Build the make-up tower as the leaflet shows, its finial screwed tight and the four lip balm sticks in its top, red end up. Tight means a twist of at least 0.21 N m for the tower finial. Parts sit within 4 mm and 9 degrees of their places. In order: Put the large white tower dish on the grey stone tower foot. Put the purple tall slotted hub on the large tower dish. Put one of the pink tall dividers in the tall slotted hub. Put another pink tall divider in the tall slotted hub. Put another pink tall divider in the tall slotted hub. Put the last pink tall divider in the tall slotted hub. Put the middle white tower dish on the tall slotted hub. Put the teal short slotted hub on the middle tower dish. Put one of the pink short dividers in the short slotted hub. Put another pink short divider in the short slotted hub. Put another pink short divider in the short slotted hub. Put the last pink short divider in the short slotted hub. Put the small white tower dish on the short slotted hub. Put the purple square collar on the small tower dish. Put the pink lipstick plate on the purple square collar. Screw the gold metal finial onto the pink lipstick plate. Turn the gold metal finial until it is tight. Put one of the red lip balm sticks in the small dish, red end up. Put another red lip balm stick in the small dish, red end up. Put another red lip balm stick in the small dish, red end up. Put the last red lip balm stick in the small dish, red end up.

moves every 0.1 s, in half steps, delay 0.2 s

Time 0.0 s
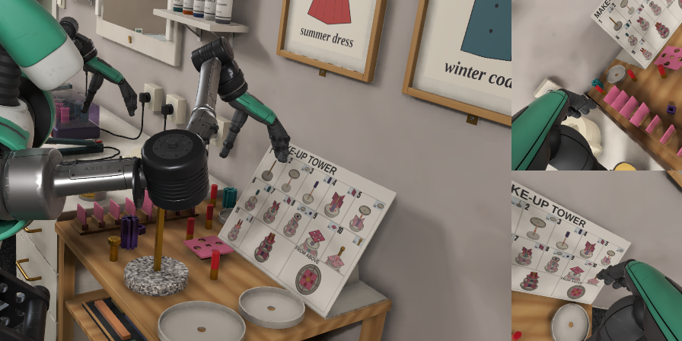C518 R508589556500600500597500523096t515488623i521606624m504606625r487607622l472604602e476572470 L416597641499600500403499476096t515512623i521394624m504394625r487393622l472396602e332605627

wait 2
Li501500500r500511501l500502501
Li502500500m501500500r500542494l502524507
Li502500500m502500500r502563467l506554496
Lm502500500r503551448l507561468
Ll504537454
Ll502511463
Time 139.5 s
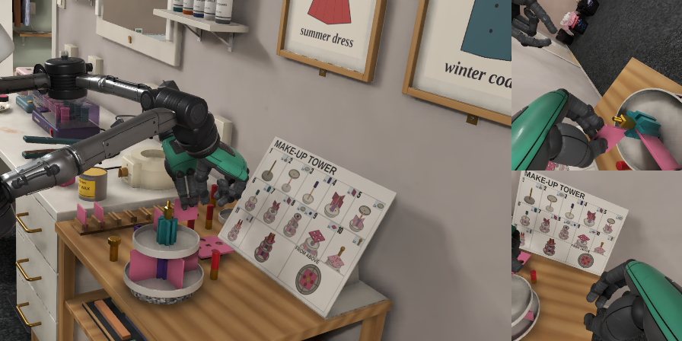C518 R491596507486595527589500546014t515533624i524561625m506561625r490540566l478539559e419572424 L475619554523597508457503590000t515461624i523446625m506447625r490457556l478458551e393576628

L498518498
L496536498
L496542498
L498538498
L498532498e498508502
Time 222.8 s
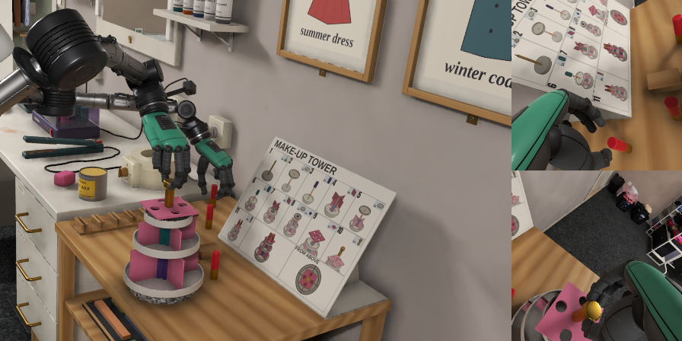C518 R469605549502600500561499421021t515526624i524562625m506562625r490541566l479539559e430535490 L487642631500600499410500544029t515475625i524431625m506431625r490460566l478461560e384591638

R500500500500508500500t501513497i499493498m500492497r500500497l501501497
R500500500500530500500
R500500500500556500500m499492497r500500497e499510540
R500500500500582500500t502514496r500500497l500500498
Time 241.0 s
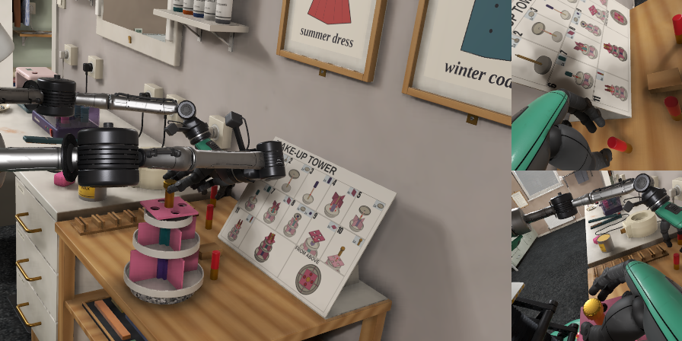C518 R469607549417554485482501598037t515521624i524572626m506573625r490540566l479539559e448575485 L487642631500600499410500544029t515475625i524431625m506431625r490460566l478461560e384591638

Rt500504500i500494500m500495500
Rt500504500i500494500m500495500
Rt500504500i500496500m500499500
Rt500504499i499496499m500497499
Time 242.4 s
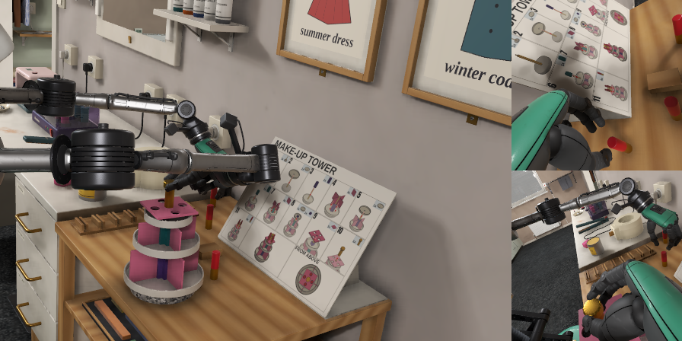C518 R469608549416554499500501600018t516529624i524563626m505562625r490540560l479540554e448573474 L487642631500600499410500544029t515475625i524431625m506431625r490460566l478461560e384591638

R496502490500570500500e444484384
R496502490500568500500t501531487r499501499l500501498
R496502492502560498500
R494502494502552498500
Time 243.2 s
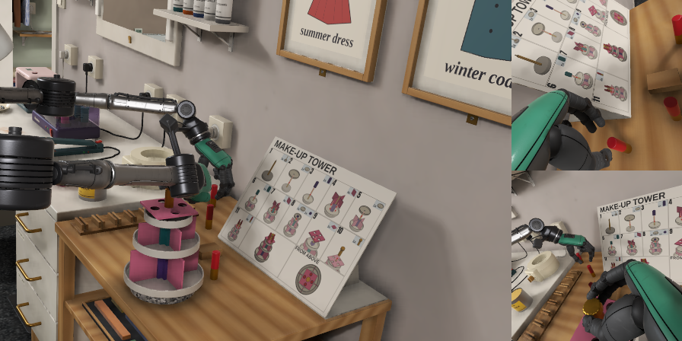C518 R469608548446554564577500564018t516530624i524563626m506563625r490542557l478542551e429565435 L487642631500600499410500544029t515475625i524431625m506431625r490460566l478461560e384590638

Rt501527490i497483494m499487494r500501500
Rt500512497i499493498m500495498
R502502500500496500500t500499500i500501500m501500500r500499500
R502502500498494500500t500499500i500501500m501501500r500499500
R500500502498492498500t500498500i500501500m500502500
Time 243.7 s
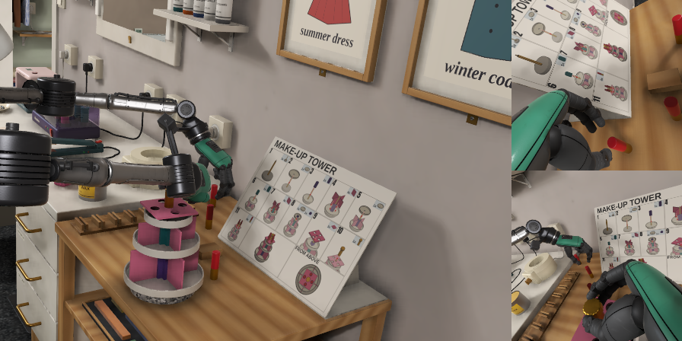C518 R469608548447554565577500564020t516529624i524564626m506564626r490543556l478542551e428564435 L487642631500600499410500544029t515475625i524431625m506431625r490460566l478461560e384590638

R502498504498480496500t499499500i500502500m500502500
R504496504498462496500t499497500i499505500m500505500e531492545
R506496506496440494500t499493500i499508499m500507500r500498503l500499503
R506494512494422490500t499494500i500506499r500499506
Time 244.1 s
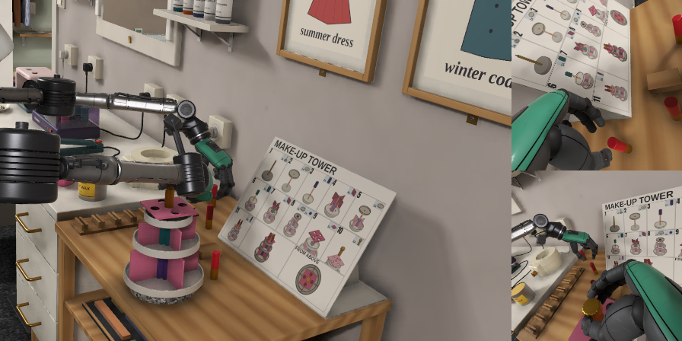C518 R469608548440556557569500572025t516526624i524566626m507566626r490542556l478542551e430564437 L487642631500600499410500544029t515475625i524431625m506431625r490460566l478461560e384590638

R504494514496412488500t499497500i500503499r500499505l501498506
R500494514498410488500l500499504
R496496512500410488500r500500502l500500503
R494496512500412488500r500500502l500500502
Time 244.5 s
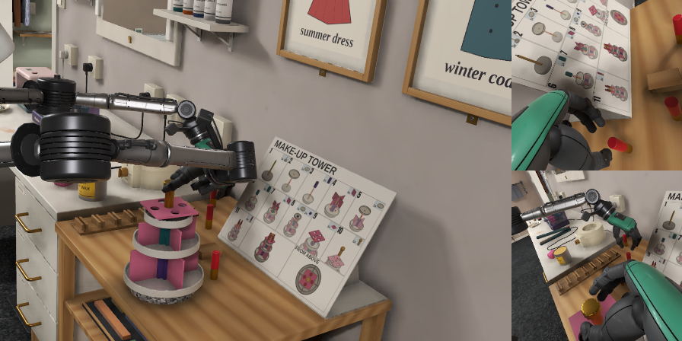C518 R470607549423563514519500598037t515521624i524573625m507573626r490540562l479540555e442564458 L487642631500600499410500544029t515475625i524431625m506431625r490460566l478461560e384591638

R494498510502424490500i500499500r500500502
R494500506502440492500r500500502l500500502e490522624
R496500502500464494500r500500502
Rr500500502l501500501
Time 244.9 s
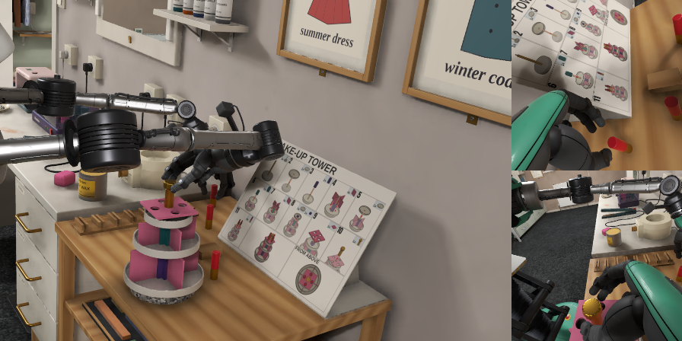C518 R469607550433569472461500592037t515521624i524572625m507573626r490540564l478540558e447570490 L487642631500600499410500544029t515475625i524431625m506431625r490460566l478461560e384591638

hold
hold
R498500500t500501500i500499500m500497499
R498500502500498500500t500505500i500496500m500494499
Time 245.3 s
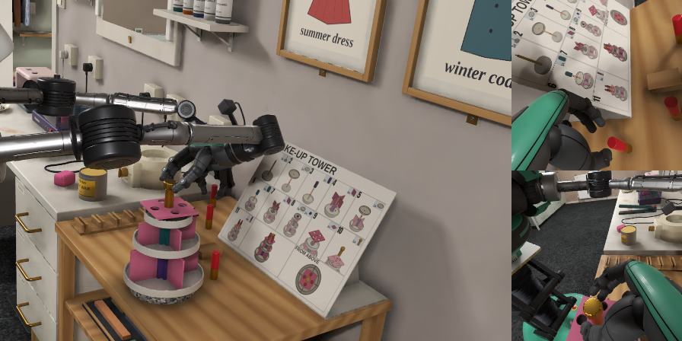C518 R469607549438570465451501587036t515521624i524572625m507573626r490540566l479540559e446571500 L487642631500600499410500544029t515475625i524431625m506431625r490460566l478461560e384591638

R498500500
Rt500504500i500496500m500495500
Rt500504500i500496500m500496500
Rt500504500i500496500m500501500
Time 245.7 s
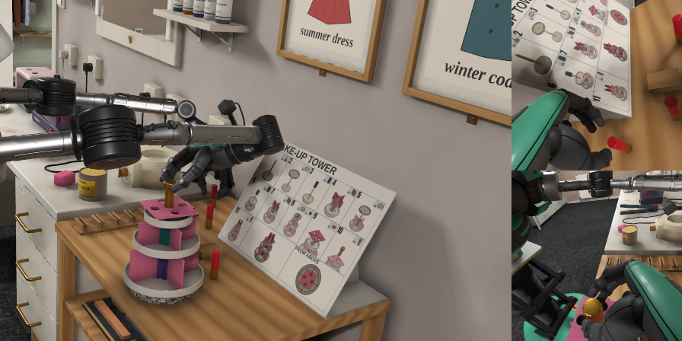C518 R469607550438570464450501587028t515525624i524568625m507567625r490540566l479540559e446571500 L487642631500600499410500544029t515475625i524431625m506431625r490460566l478461560e384591638

Rt500504500i500496500m500501500
Rt500499500i500498500
Rt501511497i499496499m499493498r500500499l500500499
R500500500500502500500t502519494i499492497m499489496r500500497l500500497
R500502498500506500500t501517495m500491497
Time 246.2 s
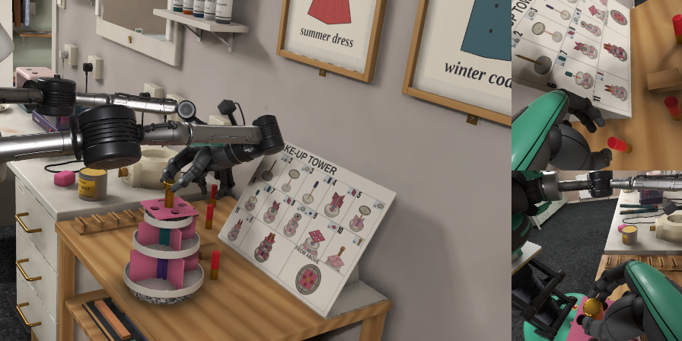C518 R469607550438570464450501587024t515528625i524565626m507568625r490540566l479540559e446571500 L487642631500600499410500544029t515475625i524431625m506431625r490460566l478461560e384591638

R500502498500512500500t501519494i499491497m500491497r500500497
R502502496500534500500t501521493i498489497m500490496r500500497l501501498
R502502494500556500500t502522492m499489496l501501498
R502500490500566500500t502525490i498488496m499488495r500500497l500501498
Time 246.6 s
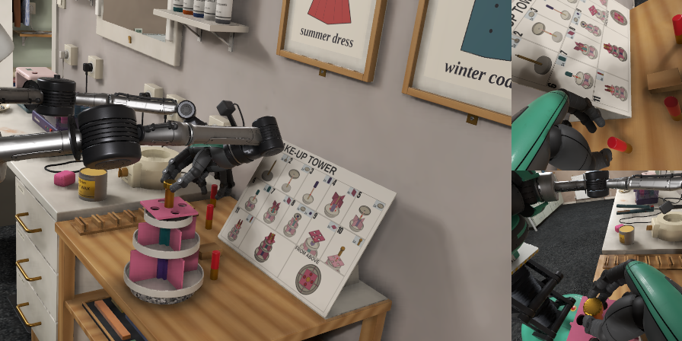C518 R469607549437570467454501589020t515530624i524564625m506566625r490540563l479540557e446570497 L487642631500600499410500544029t515475625i524431625m506431625r490460566l478461560e384591638

R502500492502568500500t503528489i497486495m500487495r500500497l500500498
R500500492502568500500t503529488i497484494m500485494l500500498
R500500492500568498500i497483494r500501498l500500498
R500500494500568498500l500501498
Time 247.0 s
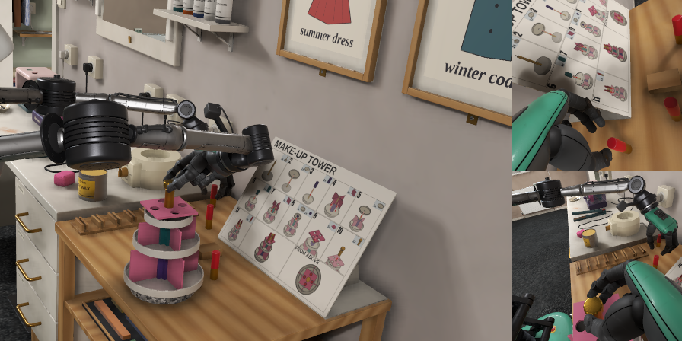C518 R469608549429570497497501600019t515531623i524565625m505565625r490540559l479541554e445563472 L487642631500600499410500544029t515475625i524431625m506431625r490460566l478461560e384591638

R498502494502568498500r499501498
R498502494502570500500
R498500494502564500500
R500500496502540498500m500485493r500502499
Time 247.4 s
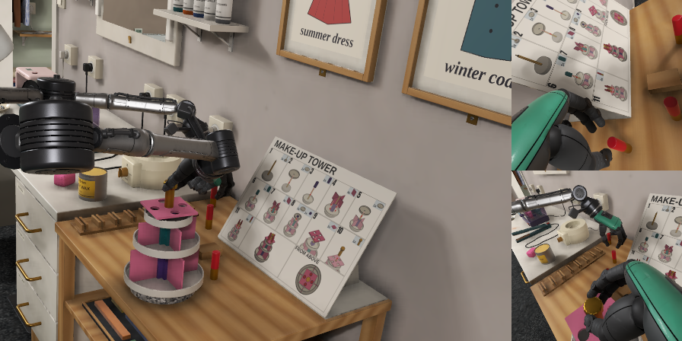C518 R469608548436570531545501589018t515532623i525565625m506565625r490541557l478541552e436558450 L487642631500600499410500544029t515475625i524431625m506431625r490460566l478461560e384591638

hold
R504500502500504500500t505527489i496482493
hold
hold
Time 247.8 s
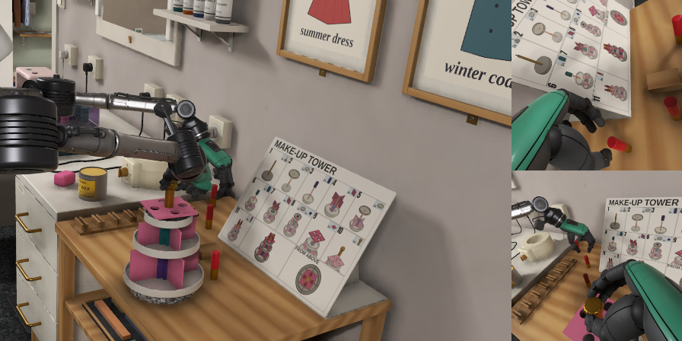C518 R469607548448570549569500572018t514532623i525565625m506565626r490543556l478542551e429555440 L487642631500600499410500544029t515475625i524431625m506431625r490460566l478461560e384591638

R504502500502498498500t504521493i498486496m500488495
R504502502502496500500t501507498i499495499m500496498
R504502502500494500500t500499500i500501500m500501500
R504500502500492500500t499499500
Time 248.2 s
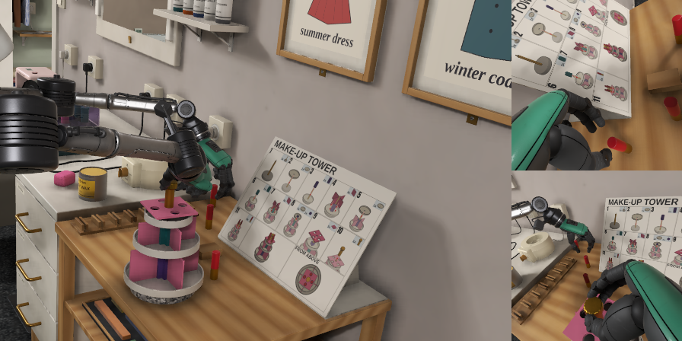C518 R469607548448570549569500572019t514532623i524565625m506565626r490543556l478542551e429555440 L487642631500600499410500544029t515475625i524431625m506431625r490460566l478461560e384591638

R504502502504482504500t499499500i500502500m500502500
R504502504506470508500t499499500i500502500m500503500
R506500506508456512500t500495500i500506500m500506500r500499501l500499501
R506500508508444516500t500493500i500505500r500499502l500498504
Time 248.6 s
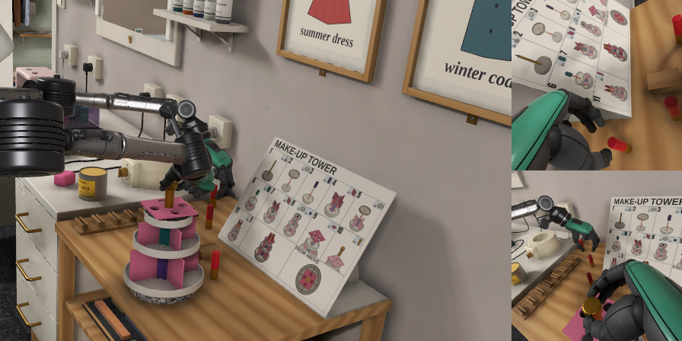C518 R469608548443569546563501577023t515529624i524567626m506567626r490543556l478542551e432557442 L487642631500600499410500544029t515475625i524431625m506431625r490460566l478461560e384591638

R504500510509438518500r500498506l500499503
R502500512507436518500r500499504l501499505
R502502510503436520500t501499501i499500500r500497504l501499504
R500502510501438520500r500498503l501499504
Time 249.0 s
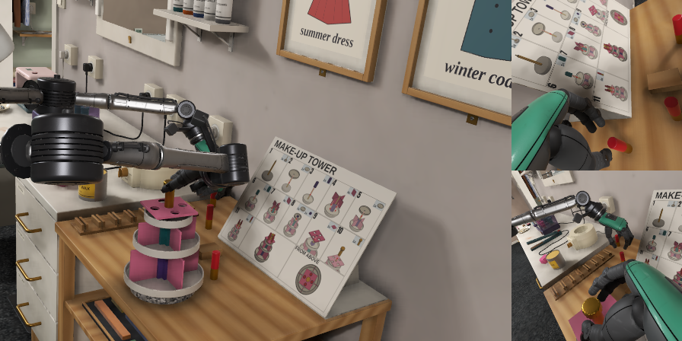C518 R470608549423560523530501595035t514522624i524573626m506572626r490541559l478540554e442564457 L487642631500600499410500544029t515475625i524431625m506431625r490460566l478461560e384591638

R498502508498448516500r500499503l500500502
R498500506498462512500l500500502
R498500502498478506500
Rr500501501
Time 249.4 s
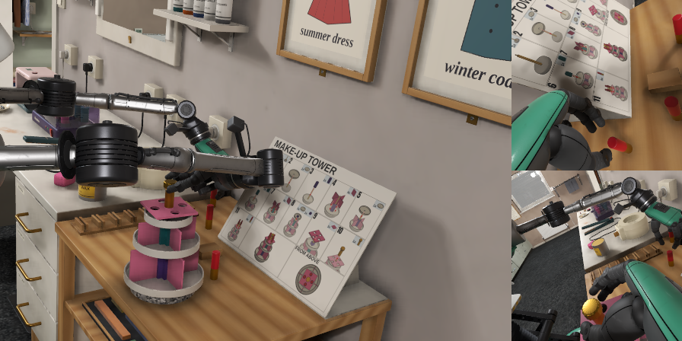C518 R470608549413548488487501599037t515521625i523573626m506573626r490539564l479539559e448575486 L487642631500600499410500544029t515475625i524431625m506431625r490460566l478461560e384591638

Rr500501501
Rr500501501
Rt500503500i500496500m500496500
Rt500505500i500494500m500494500r500500501
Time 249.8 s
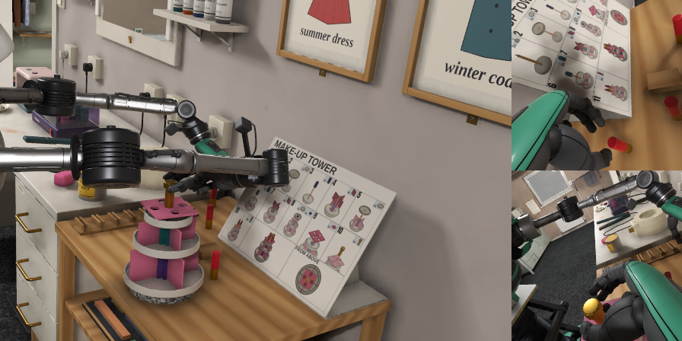C518 R469608549414546479477501597036t515521625i523573626m506573626r490540565l479539560e448578494 L487642631500600499410500544029t515475625i524431625m506431625r490460566l478461560e384591638

Rt500505500i500494500m500494500
Rt500505500i500494500m500494500
Rt500505500i500494500m500494500
Rt500505500i500499500m500499500
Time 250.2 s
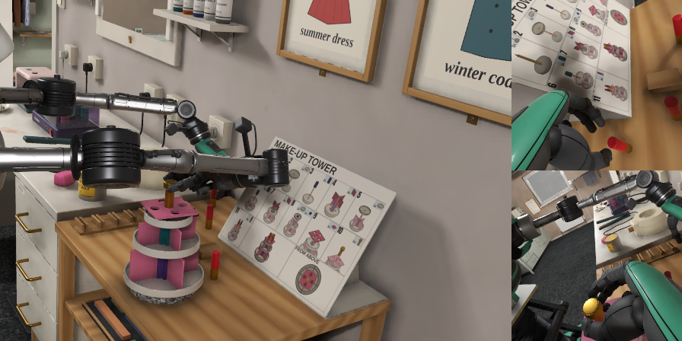C518 R469608549414546479477501597026t515526625i523567626m506567626r490540566l479539560e448578494 L487642631500600499410500544029t515475625i524431625m506431625r490460566l478461560e384591638

Rt500506498i500496498m500496498
Rt501519493i499490496m500490495r500500497l500500498
Rt503530487i498483494m500484492l501500497
Rt503532486i497482494m500484492r500500497
R500498500t503531487m499484493r500500497l501501497
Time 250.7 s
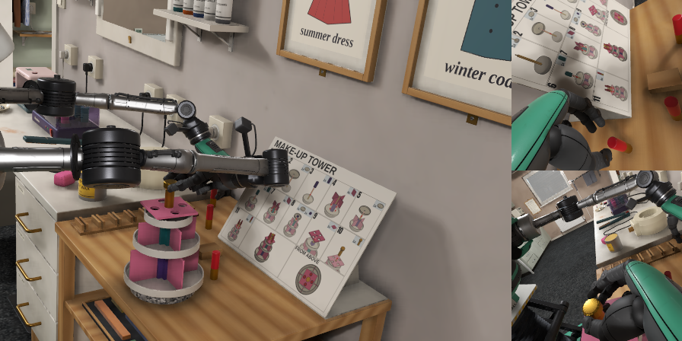C518 R469608549414546479477501597021t516529624i524565625m506564625r490540566l479539559e448578494 L487642631500600499410500544029t515475625i524431625m506431625r490460566l478461560e384591638

R500502500500504502500r500500497
R500506498500510502500r500500497l500500498
R500506496500520500500m500486494r500500497l500500498
R500506496500530498500e504468422
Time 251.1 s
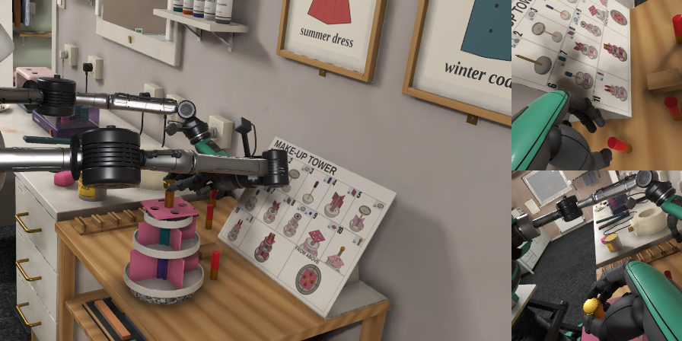C518 R469608549413545480478501598018t516530624i524564625m505562625r490540561l479540556e448578493 L487642631500600499410500544029t515475625i524431625m506431625r490460566l478461560e384591638

R500506496500536500500i497481493r500501497l500501498
R500506496500538500500
R500506496500538500500
R498506496500538500500r499501499l500501498
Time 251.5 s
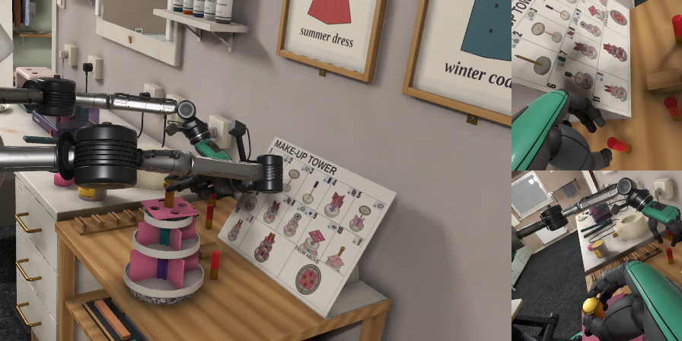C518 R469608549411546497497501600018t516531624i524565626m505563625r490540558l479540553e448573480 L487642631500600499410500544029t515475625i524431625m506431625r490460566l478461560e384591638

R498506496500536500500
R498506496498536500500
R498506496498538500500r500502499
R498506496500538500500
